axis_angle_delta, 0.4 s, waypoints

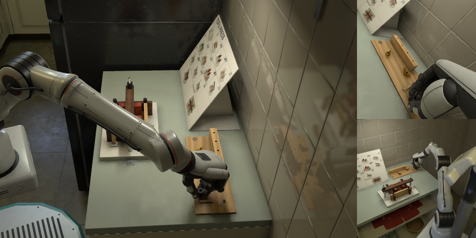R 626 -452 41, 4 1 -100, 98 18 4, 9, tips 21 47 177, 34 77 178, 9 77 178, -14 58 83, -30 59 75. Base. Camera 204 -1141 950, 34 70 -62, 91 -41 3

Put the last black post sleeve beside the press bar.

position: -3.2 6.5 4.8; rotation: -0.01 0.02 1.00 2.5; gripper: 0.0; thumb: 0.1 1.0 -0.2; index: -0.1 -0.3 -0.1; middle: 0.0 -0.5 -0.2; ring: -0.1 0.2 -0.3; little: 0.0 0.1 -0.3
